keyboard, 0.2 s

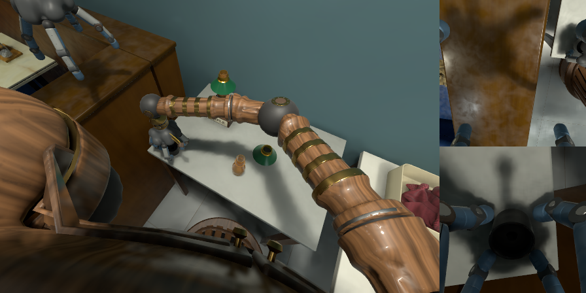R -229 737 427, 0 100 0, -100 0 -4, 76, tips 0 -46 179, 48 0 179, 0 49 179, -48 0 179. L -449 329 550, -6 99 12, 95 2 30, 195, tips 0 110 179, 110 0 179, 0 -110 179, -110 0 179. Camera 1594, 0 86 50, 100 0 0

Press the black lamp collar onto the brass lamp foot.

R> f7 x22 thumb 0 10 0 index -9 0 0 middle 0 -8 0 ring 8 0 0
